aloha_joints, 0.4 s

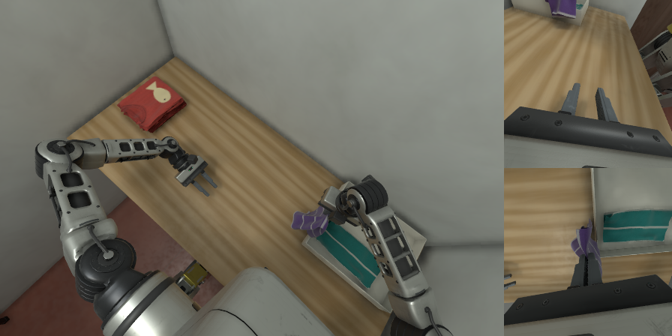R joints 87 24 -79 86 -95 100 54, 485 -85 997, 1 -1 -100, 13 -99 1, 4. L joints 54 78 -95 94 -26 56 -119, 330 268 836, 0 -87 -50, -100 0 0, 30. Torso joints 419. Base. Camera 224 61 1653, 31 16 -94, 63 -77 8
[0.947, 1.359, -1.654, 1.640, -0.450, 0.985, -2.081, 0.27, 1.510, 0.413, -1.377, 1.498, -1.652, 1.737, 0.940, 0.03, 0.419, 0.000, 0.000, 0.000]

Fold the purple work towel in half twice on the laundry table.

[0.947, 1.359, -1.653, 1.639, -0.450, 0.986, -2.081, 0.27, 1.501, 0.456, -1.369, 1.521, -1.646, 1.744, 1.057, 0.00, 0.419, 0.000, 0.000, 0.000]
